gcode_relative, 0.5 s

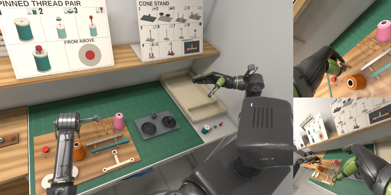R 357 -200 1183, 16 89 -42, 99 -17 0, 96, tips 15 -12 123, 21 106 124, 4 106 125, -13 107 122, -28 104 102. L 567 328 948, 0 1 -100, -96 28 0, 3, tips 15 -34 124, 16 -57 126, 7 -45 63, -10 -42 56, -22 -42 51. Base. Camera 43 415 1681, 53 -48 -70, -56 -81 14

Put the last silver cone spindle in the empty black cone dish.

T1 G91 G1 X0.0 Y-0.3 Z-0.1
T2 G91 G1 X-25.0 Y-109.5 Z2.8 A0.1 B-0.1 C-8.1 S0.0
